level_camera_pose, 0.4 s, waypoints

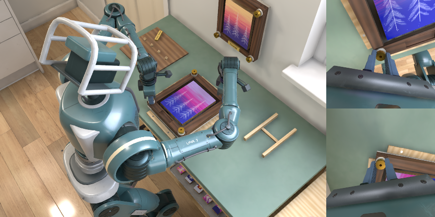R 183 1200 915, 0 100 1, -47 0 -88, 23. L -137 1199 928, -1 100 0, 5 0 -100, 23. Base. Camera 1261, -6 81 59, 100 7 0
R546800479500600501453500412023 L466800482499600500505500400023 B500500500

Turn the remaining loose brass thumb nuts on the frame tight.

R546800479499600501402499481015 L466800482499600500426499433015
